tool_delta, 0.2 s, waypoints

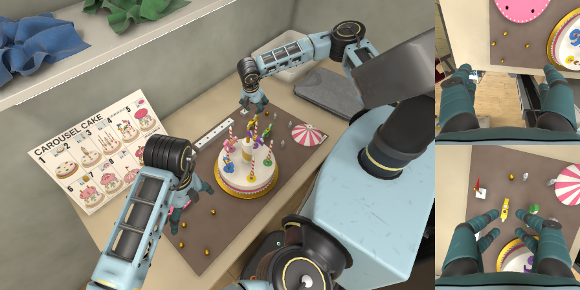R 116 665 715, 18 95 25, 83 -1 -56, 26, tips 18 -21 131, 19 21 131, -19 21 131, -19 -22 131. L -105 546 236, 0 100 0, 65 0 76, 112, tips 19 66 131, 19 -66 131, -19 -66 131, -19 66 131. Base. Camera 1664, -5 79 61, 100 6 0

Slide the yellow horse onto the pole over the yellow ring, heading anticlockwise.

R498494538494500521501t500500500i500500500m500501500r500500500 L500500500500500500500 B500500500
